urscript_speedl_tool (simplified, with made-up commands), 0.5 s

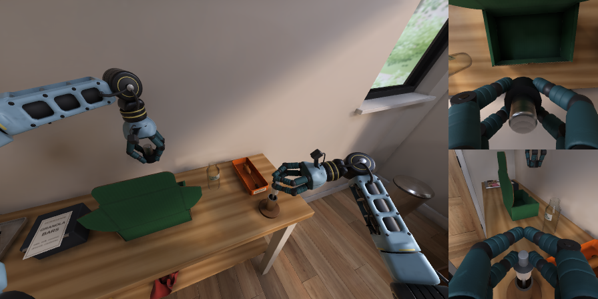R 172 370 322, -95 30 2, 2 0 100, 0, tips 18 -5 131, 19 7 131, -19 13 131, -19 -13 132. L -243 314 381, 0 100 0, -96 0 -26, 23, tips 18 19 130, 19 -20 130, -19 -16 130, -19 15 130. Base. Camera 537, 0 61 80, 100 0 0

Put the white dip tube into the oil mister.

right: speedl(in_tool([0.160, 0.001, -0.050, 0.00, 0.00, 0.00]), a=5)
right: rq_move(255)
right: set_thumb([0.000, -0.006, 0.002])
right: set_index([0.000, 0.010, 0.005])
right: set_middle([0.000, 0.009, 0.003])
right: set_ring([0.000, -0.008, 0.005])
left: speedl(in_tool([0.000, 0.000, 0.000, 0.00, 0.00, 0.00]), a=5)
left: rq_move(238)
left: set_thumb([0.000, 0.000, 0.000])
left: set_index([0.000, 0.000, 0.000])
left: set_middle([0.000, 0.000, 0.000])
left: set_ring([0.000, 0.000, 0.000])
set_base([0.000, 0.000, 0.000])
